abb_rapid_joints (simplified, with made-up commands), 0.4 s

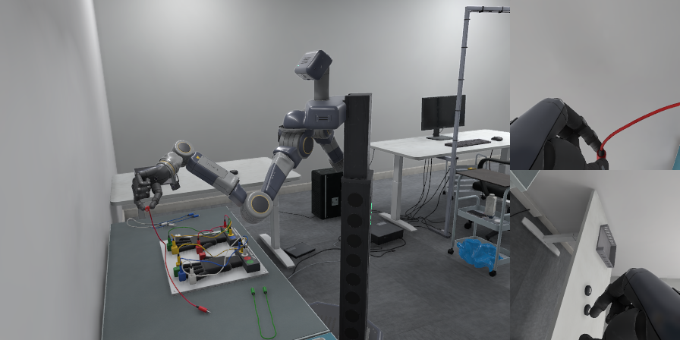R joints 103 48 -47 136 55 -98 -36, 321 -445 1073, 20 -61 -77, 95 31 0, 11, tips 15 28 124, 15 65 125, 6 44 74, -10 40 66, -21 39 60. L joints 69 58 -41 83 -19 -86 -23, 378 712 1108, -52 73 -43, -81 -58 0, 1, tips 15 -35 124, 17 -58 125, 7 -45 64, -10 -43 57, -21 -41 52. Torso joints 579. Base. Camera -264 1507 1451, 36 -90 -25, -93 -36 -4
T_ROB_R: MoveAbsJ [103.2,48.3,-46.9,136.2,54.6,-98.1,-36.4], v10, fine, tool0;
T_ROB_R: g_MoveTo 11.4;
T_ROB_R: Set_thumb [15.1,28.0,124.3];
T_ROB_R: Set_index [15.0,65.3,125.4];
T_ROB_R: Set_middle [6.4,43.6,74.3];
T_ROB_R: Set_ring [-9.8,40.4,65.8];
T_ROB_R: Set_little [-21.5,38.9,59.6];
T_ROB_L: MoveAbsJ [68.8,58.0,-40.9,83.1,-19.3,-85.5,-23.3], v10, fine, tool0;
T_ROB_L: g_MoveTo 1.0;
T_ROB_L: Set_thumb [14.6,-35.1,123.5];
T_ROB_L: Set_index [16.7,-57.6,124.5];
T_ROB_L: Set_middle [6.6,-44.6,64.2];
T_ROB_L: Set_ring [-10.2,-43.0,57.1];
T_ROB_L: Set_little [-21.4,-41.3,51.9];
Set_torso [579.2];
Set_base [0.0,0.0,0.0];

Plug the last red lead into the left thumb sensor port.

T_ROB_R: g_MoveTo 11.7;
T_ROB_R: Set_thumb [15.1,28.0,124.5];
T_ROB_R: Set_index [14.9,65.0,125.4];
T_ROB_R: Set_middle [6.3,43.5,74.0];
T_ROB_R: Set_ring [-9.8,40.6,65.7];
T_ROB_R: Set_little [-21.3,39.0,59.4];
T_ROB_L: MoveAbsJ [70.5,69.1,-35.8,85.3,-6.0,-86.5,-37.3], v300, fine, tool0;
T_ROB_L: g_MoveTo 0.0;
T_ROB_L: Set_thumb [15.6,-41.1,122.5];
T_ROB_L: Set_index [16.7,-50.6,122.5];
T_ROB_L: Set_middle [6.6,-44.6,64.4];
T_ROB_L: Set_ring [-10.3,-43.1,57.0];
T_ROB_L: Set_little [-21.0,-41.2,52.0];
